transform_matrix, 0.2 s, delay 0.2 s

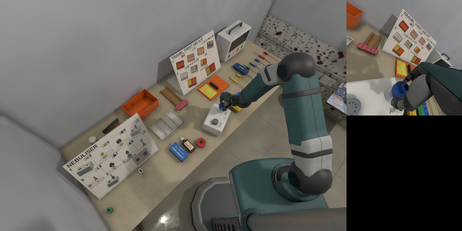R 567 87 945, 0 0 -100, 99 14 0, 29, tips 18 15 124, 14 72 125, 6 44 70. Base. Camera -32 446 1904, 50 -4 -87, -8 -100 1
matrix: -0.137 0.991 -0.002 0.567 0.991 0.137 0.002 0.087 0.002 -0.001 -1.000 0.945; gripper: 0.029; thumb: 0.018 0.015 0.124; index: 0.014 0.072 0.125; middle: 0.006 0.044 0.070
base: 0.000 0.000 0.000

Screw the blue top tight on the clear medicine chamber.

matrix: -0.135 0.991 -0.003 0.567 0.991 0.135 0.000 0.086 0.000 -0.003 -1.000 0.945; gripper: 0.023; thumb: -0.005 0.020 0.124; index: 0.035 0.067 0.125
